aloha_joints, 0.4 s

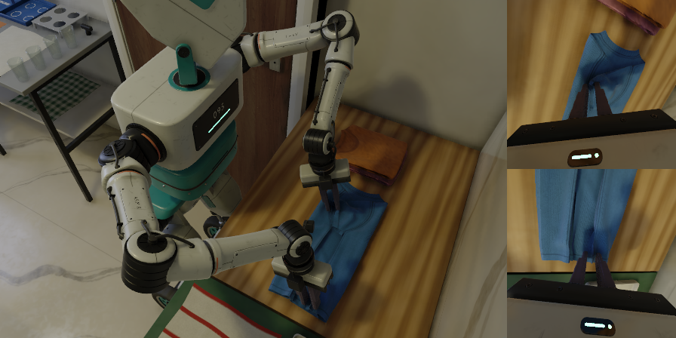R joints 109 40 -122 102 -93 60 -28, 526 -203 27, 25 1 -97, 97 1 25, 20. L joints 115 18 -125 110 87 -61 26, 462 91 29, 27 7 -96, 86 44 27, 16. Torso joints 291. Base. Camera 606 -618 1013, -32 56 -77, 87 50 -1
[2.006, 0.318, -2.188, 1.918, 1.524, -1.058, 0.451, 0.13, 1.902, 0.693, -2.135, 1.784, -1.624, 1.048, -0.493, 0.16, 0.291, 0.000, 0.000, 0.000]

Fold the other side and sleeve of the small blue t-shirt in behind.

[1.968, 0.349, -2.147, 1.843, 1.662, -1.080, 0.316, 0.13, 1.915, 0.696, -2.121, 1.775, -1.590, 1.071, -0.519, 0.16, 0.291, 0.000, 0.000, 0.000]
